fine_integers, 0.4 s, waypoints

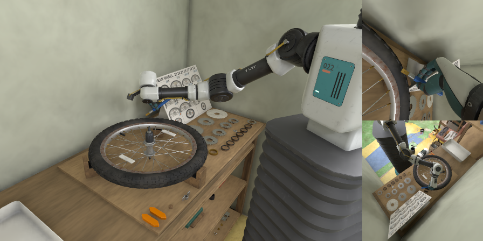R 296 -727 951, -48 -4 -88, 8 -100 0, 8, tips 16 33 124, 25 56 125, 6 57 125, -10 42 56, -22 42 51. Base. Camera 677 403 1477, -38 -81 -45, -91 40 4
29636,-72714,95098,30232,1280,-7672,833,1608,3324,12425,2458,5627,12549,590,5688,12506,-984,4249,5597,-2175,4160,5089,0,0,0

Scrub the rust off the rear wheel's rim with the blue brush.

29591,-72712,95099,30245,1286,-7653,0,1909,5628,11526,2068,4336,12060,537,4602,11989,-994,4259,5584,-2098,4082,5161,1480,-1042,738
